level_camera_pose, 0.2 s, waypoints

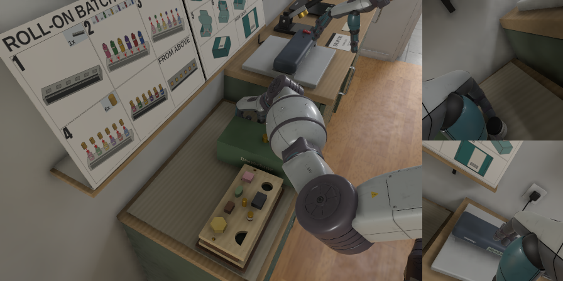R 426 499 989, -3 100 2, -78 -4 63, 119, tips 21 -14 152, 30 130 154, 6 130 155. L 122 743 820, -3 100 2, 81 4 -59, 18, tips 21 -30 153, 23 -83 155, 9 -54 93. Camera 783, -1 70 71, 100 2 0
R607625497497600502422496563119t500500500i500500500m500500500 L530686455497600502581504441018t500500500i500500500m500500500

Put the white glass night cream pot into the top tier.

L530686455497600502581504441012t500496500i500506500m500500499
